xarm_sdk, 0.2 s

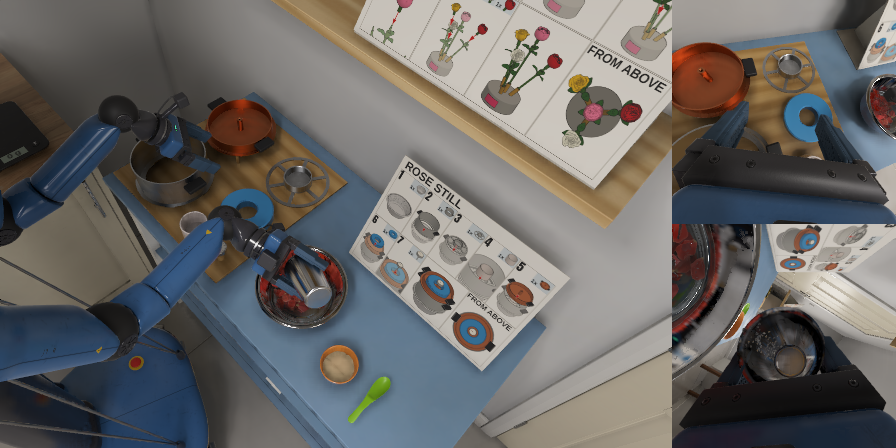R 587 -121 156, 57 -80 -18, 60 25 76, 73. L 488 273 188, 69 -7 -72, -10 -100 0, 94. Base. Camera 389 -522 1050, 28 47 -83, 90 -42 6
right.set_servo_cartesian([586.7, -121.2, 156.0, 103.7, 39.0, 43.9])
right.set_gripper_position(662)
left.set_servo_cartesian([487.8, 273.4, 187.6, 180.0, -43.9, -5.6])
left.set_gripper_position(850)
base.move(0.0, 0.0, 0.0)

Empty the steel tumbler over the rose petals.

right.set_servo_cartesian([589.2, -125.5, 154.8, 104.1, 38.1, 44.2])
right.set_gripper_position(576)
left.set_servo_cartesian([487.7, 273.3, 187.7, 180.0, -43.9, -5.6])
base.move(0.0, 0.1, 0.0)
